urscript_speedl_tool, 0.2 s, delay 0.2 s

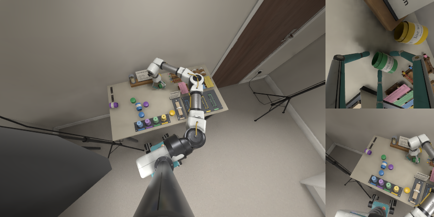R -27 986 634, 19 98 11, 83 -22 51, 71, tips 0 -42 199, 36 21 199, -36 21 199. Camera 1016, 0 93 36, 100 0 0

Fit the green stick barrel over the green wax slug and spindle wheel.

speedl(in_tool([0.000, 0.000, 0.000, 0.00, 0.00, 0.00]), a=5)
rq_move(164)
set_thumb([0.000, 0.026, 0.000])
set_index([-0.020, -0.013, 0.000])
set_middle([0.022, -0.015, 0.000])
